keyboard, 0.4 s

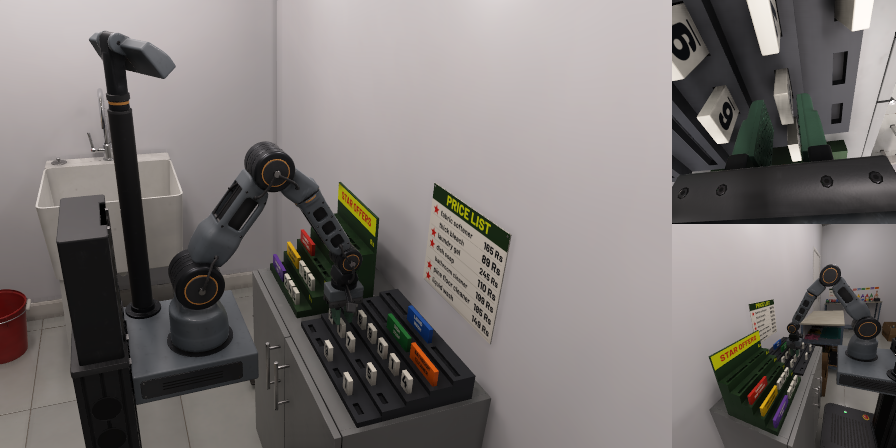R 53 891 1320, 0 100 1, -93 0 -36, 25. Base. Camera 978, 2 42 91, 100 -4 0

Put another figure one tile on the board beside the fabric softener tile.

> f17
